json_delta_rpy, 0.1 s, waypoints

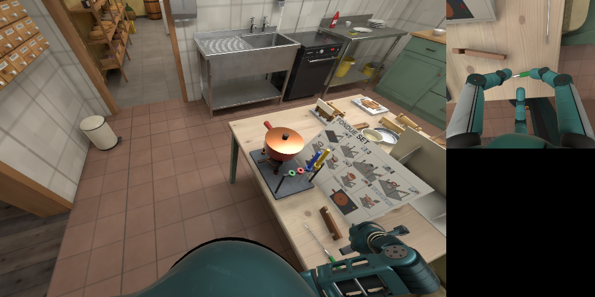R 284 -406 924, 6 -19 -98, -99 11 -8, 37, tips 0 -27 153, 23 13 153, -23 14 153. Base. Head 9 49. Camera 107 11 1558, 65 10 -75, 15 -99 0

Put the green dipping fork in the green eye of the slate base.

{"arm": {"position": {"x": -20.2, "y": 0.7, "z": 4.4}, "rotation": {"roll": 4.0, "pitch": 1.7, "yaw": -13.2}, "thumb": {"thumb_x": 0.0, "thumb_y": -0.7, "thumb_z": -0.1}, "index": {"index_x": 0.1, "index_y": 0.5, "index_z": -0.4}, "middle": {"middle_x": 0.0, "middle_y": -0.6, "middle_z": -0.1}}, "head": {"pan": -0.6, "tilt": 0.0}}
